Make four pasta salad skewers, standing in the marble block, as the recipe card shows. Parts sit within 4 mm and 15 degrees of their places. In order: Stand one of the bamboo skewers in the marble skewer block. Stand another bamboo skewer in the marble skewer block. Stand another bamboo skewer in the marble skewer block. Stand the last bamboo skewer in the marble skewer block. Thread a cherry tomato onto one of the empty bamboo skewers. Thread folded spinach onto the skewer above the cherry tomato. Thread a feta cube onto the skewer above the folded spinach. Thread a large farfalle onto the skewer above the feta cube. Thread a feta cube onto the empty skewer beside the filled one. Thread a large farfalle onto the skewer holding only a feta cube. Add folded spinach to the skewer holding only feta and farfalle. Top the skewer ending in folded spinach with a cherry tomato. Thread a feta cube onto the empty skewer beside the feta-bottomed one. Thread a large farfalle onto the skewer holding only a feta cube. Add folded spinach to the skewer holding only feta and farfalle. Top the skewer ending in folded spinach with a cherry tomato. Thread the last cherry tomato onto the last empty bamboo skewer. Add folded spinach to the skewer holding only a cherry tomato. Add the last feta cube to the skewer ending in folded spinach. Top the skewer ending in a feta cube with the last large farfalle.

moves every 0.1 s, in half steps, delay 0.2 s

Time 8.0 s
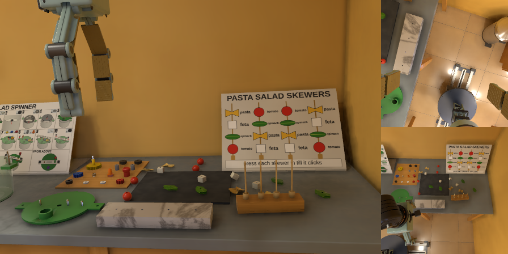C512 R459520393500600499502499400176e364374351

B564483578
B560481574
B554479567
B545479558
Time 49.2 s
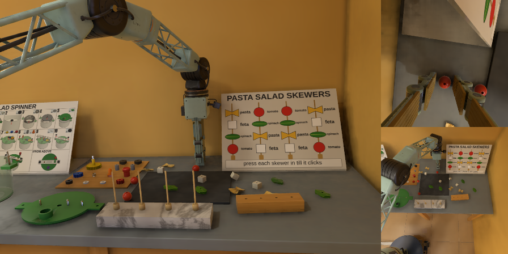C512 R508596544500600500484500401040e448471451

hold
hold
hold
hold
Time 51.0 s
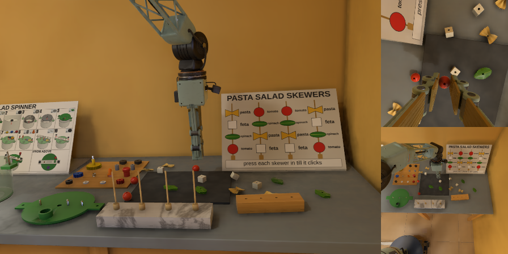C512 R505576496501600502484502401025e443423420

R492470390
R493470392
R492470390
R495470392
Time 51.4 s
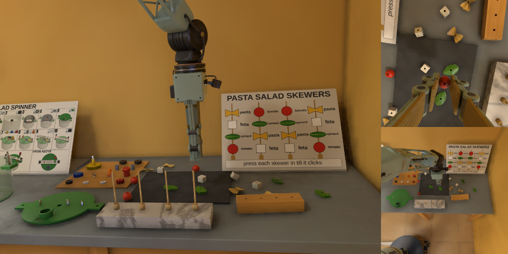C512 R503569474501600502484502401025e441409406

R494470390
R495472396
R494472400
R496476414
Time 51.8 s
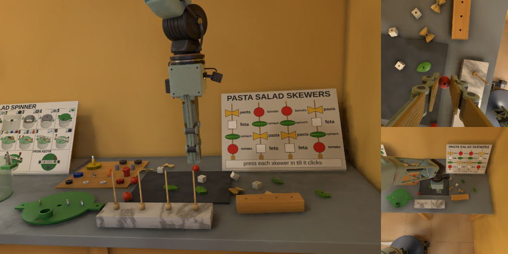C512 R502563451501600502485502401025e438399391

R496482430
R499488452
R499492468
R501494482
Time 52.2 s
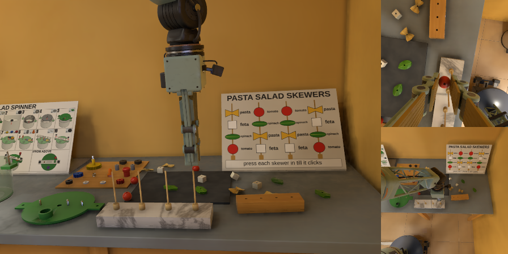C512 R501559436500600501484501401025e435392381

R501498490498500500500
R501500496
hold
R500500500
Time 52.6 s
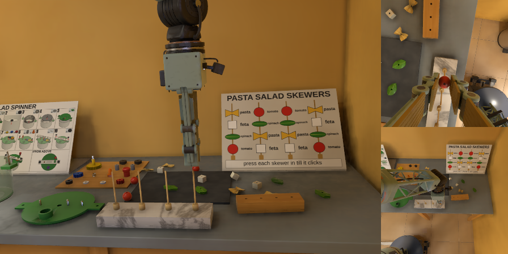C512 R501559433500600500485500401025e435392380

hold
hold
hold
R502508500
R502518500
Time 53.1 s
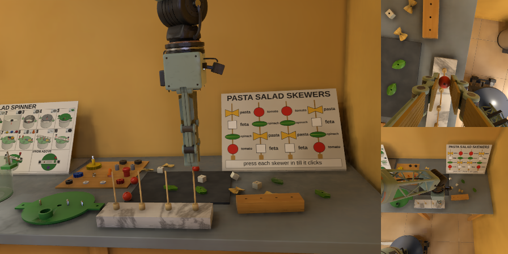C512 R501559433500600500485500401025e434392380

R502524500
R500526500
R500538500
R500556500
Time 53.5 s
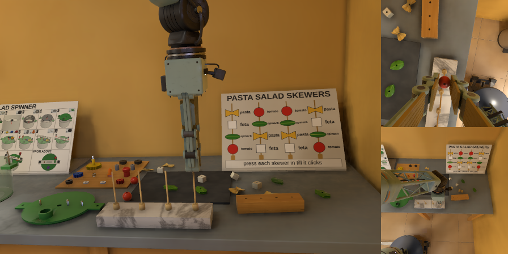C512 R501563433500600500485500401025e437394382

R500570500
R500570500
R500558500
R500544500
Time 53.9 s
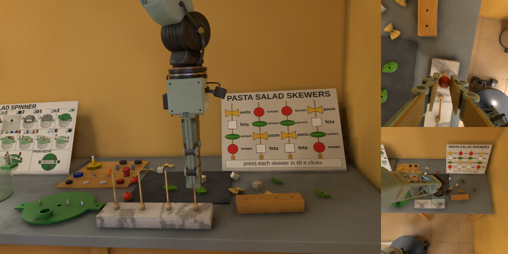C512 R501576433499600499485499401025e443400387

R500528500
R500518500
R500508500
R500506500500500500515
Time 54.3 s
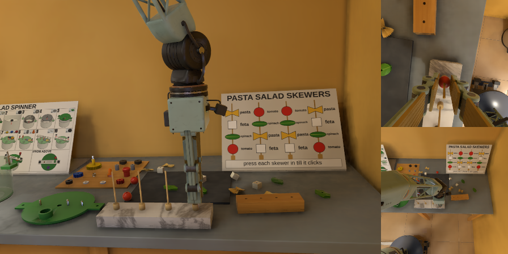C512 R501583433500600500485500401025e447403390

R500502500500500500509
hold
hold
hold
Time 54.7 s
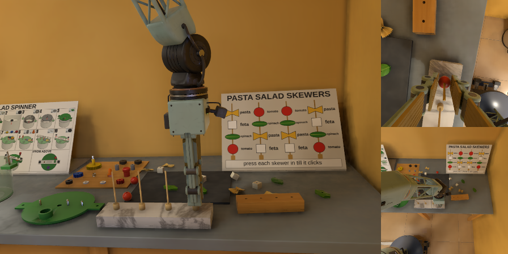C512 R501584433500600500485500401033e447404390

hold
R500478500500502500500
R500452500500504500500
R500420500500510500500
R502404502500518500511
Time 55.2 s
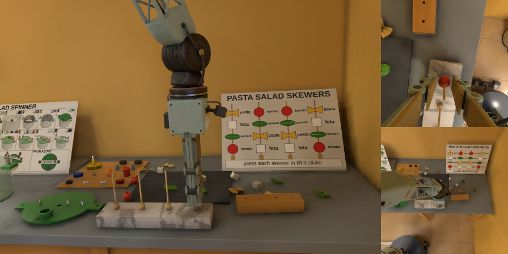C512 R501581433500600500484500401034e444401388

R519396505500526500500
R540406510500530502500
R574448520498532502500
R599492528498532502500
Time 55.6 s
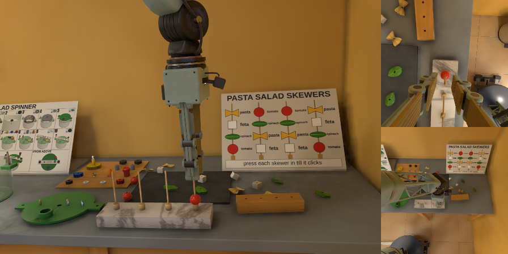C512 R503561434501600501470501405034e437393381

R612524532498530502500
R613534530500530500500
R611540531502530498500
R609542531501532496500
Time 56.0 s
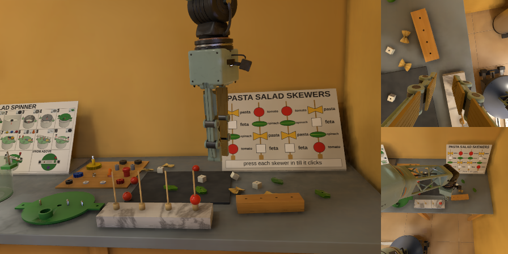C512 R520558439499600499452499412043e446400384

R609544531501532496500
R609542531501532496500
R609544531501532494500
R609544529501532494500
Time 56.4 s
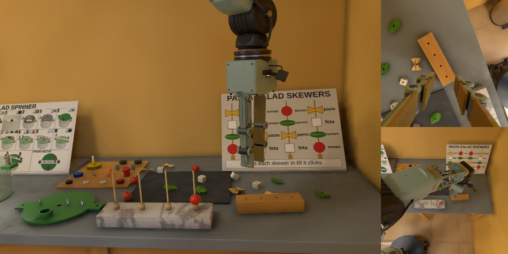C512 R545567446498600499431498427045e467421392

R609544531503532493500
R611544531503530493500
R605542529501530496500
R599540528501528496500
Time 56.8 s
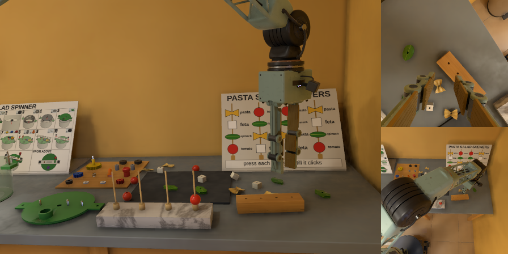C512 R567575452498600499417498445045e481441397

R584536524503522493500
R567530519503516493500
R546520514503510493500
R532516510501506496500
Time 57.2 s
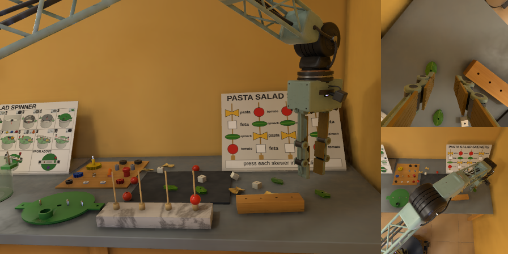C512 R584581457497600499409497459045e491458400

hold
R506504501
hold
hold
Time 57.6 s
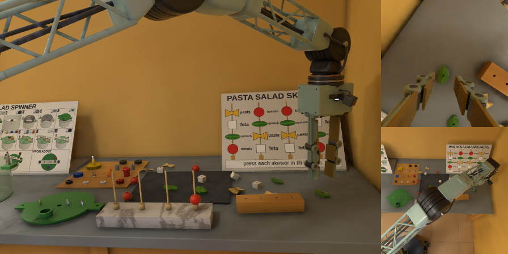C512 R591584459498600499407498464045e495468401

hold
hold
R500524502
R500548502
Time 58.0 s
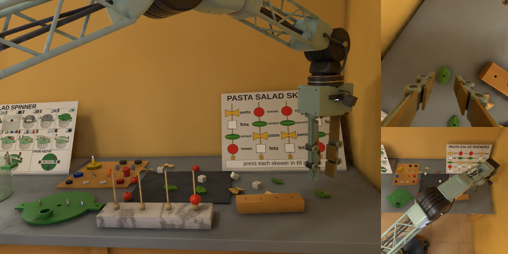C512 R591584459500600500407500464045e494467401

R500560502500502500500
R500548500
R500532500
R500522500
